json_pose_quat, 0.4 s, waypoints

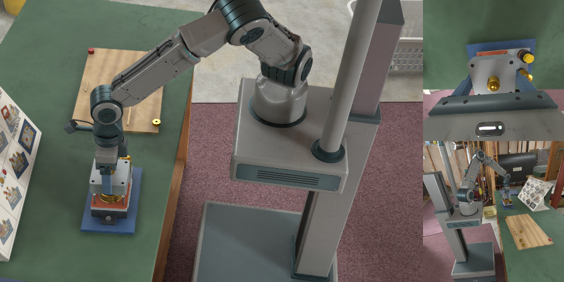R 461 330 122, -1 0 -100, 9 -100 0, 88. Base. Camera 194 1416 1286, 2 -73 -68, -99 -10 8
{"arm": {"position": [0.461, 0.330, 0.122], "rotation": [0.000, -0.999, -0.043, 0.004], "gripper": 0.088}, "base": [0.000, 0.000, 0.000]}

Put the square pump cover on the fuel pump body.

{"arm": {"position": [0.460, 0.330, 0.096], "rotation": [0.001, -0.999, -0.043, 0.003], "gripper": 0.078}}
